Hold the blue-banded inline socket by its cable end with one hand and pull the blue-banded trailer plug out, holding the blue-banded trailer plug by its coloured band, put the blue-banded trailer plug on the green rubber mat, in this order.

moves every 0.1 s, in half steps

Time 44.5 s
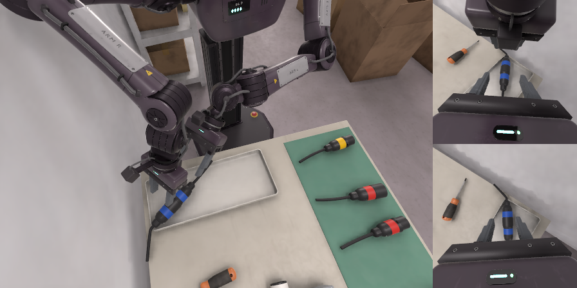C561 R453653293474591467422500562046e422547351 L469652313451560437421500562067e567634398

R500536504e502542499 L502536504e496538497
R502538504e504542498 L501536502e496538497
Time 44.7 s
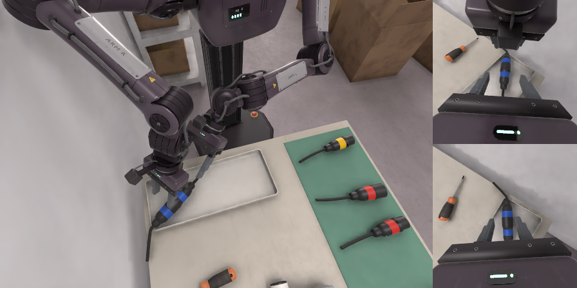C561 R453657293474591467422500562046e422551351 L469656313451560437421500562067e567638398

R501540502e503542496 L501540502e496540497
R501540502e503542496 L501540502e497540499
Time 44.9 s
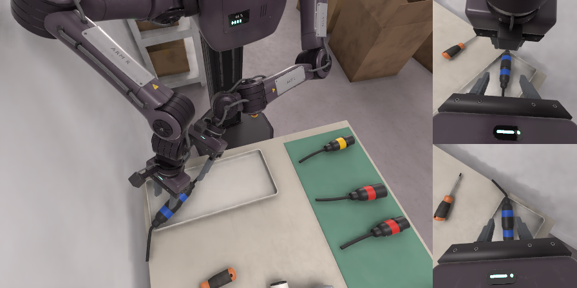C561 R453662293474591467422500562046e422556351 L469661313451560437421500562067e567643398

R501538502e504542498 L502538504e497538499
R502536504e502540499 L502536504e496538497
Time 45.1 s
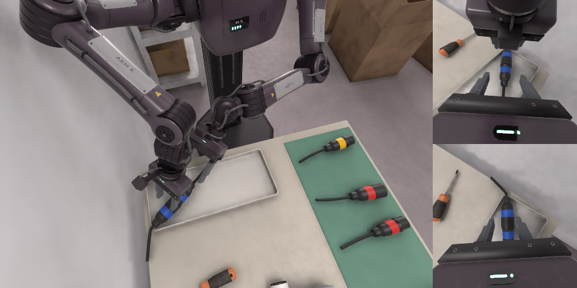C561 R453667293474591467422500562046e422560351 L469665313451560437421500562067e567647398

R502534504e502540499 L501534502e496538497
R502528504e501538502 L501528502e494538496
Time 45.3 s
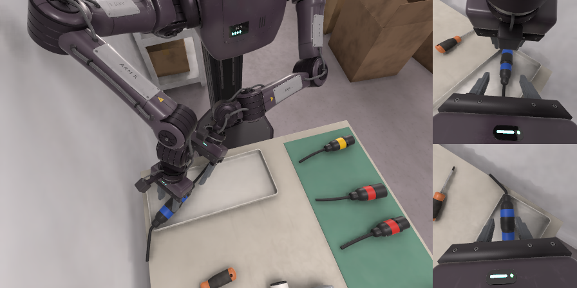C561 R453671293474591467422500562046e422565351 L469670313451560437421500562067e567651398

R501516502e499528503 L501516502e494528496
hold
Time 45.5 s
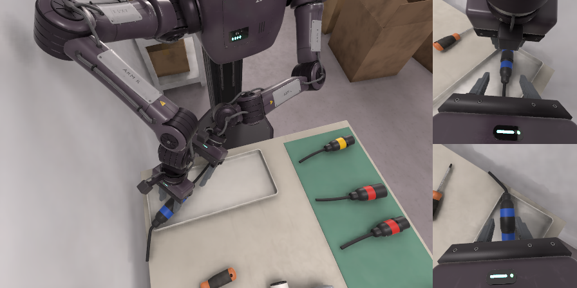C561 R453673293474591467422500562046e422568352 L469672313451560437421500562067e567655398

L500498504
hold
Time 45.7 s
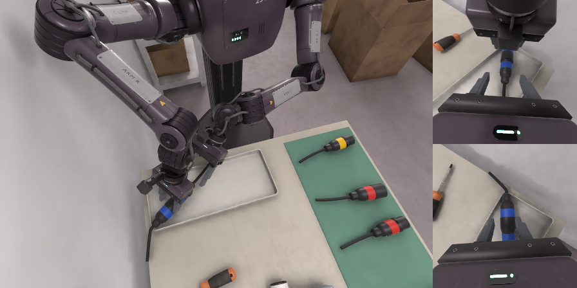C561 R453673293474591467422500562046e422568352 L469672313451560437421500562067e567655398

hold
hold
hold
